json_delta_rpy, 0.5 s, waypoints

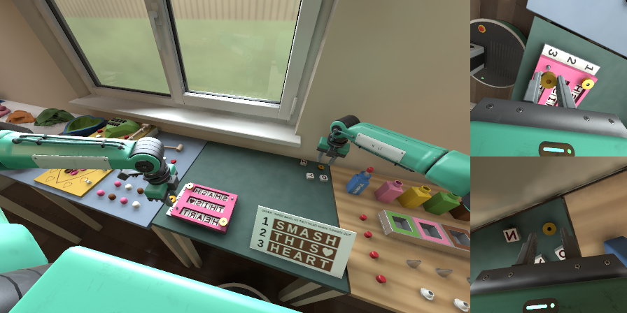R 744 -277 60, 14 -5 -99, -26 -96 1, 40. L 373 300 105, 1 0 -100, 99 13 1, 26. Base. Camera 136 19 585, 71 16 -69, 22 -97 0

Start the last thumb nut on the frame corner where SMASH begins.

{"right": {"position": {"x": 0.0, "y": 0.1, "z": -9.5}, "rotation": {"roll": 0.0, "pitch": -0.2, "yaw": 0.0}}, "left": {"position": {"x": -0.4, "y": 1.9, "z": -7.2}, "rotation": {"roll": -0.2, "pitch": 0.2, "yaw": 2.8}, "grip": 0.15}, "base": {"forward": 0.4, "left": 0.5, "turn_left": 0.0}}
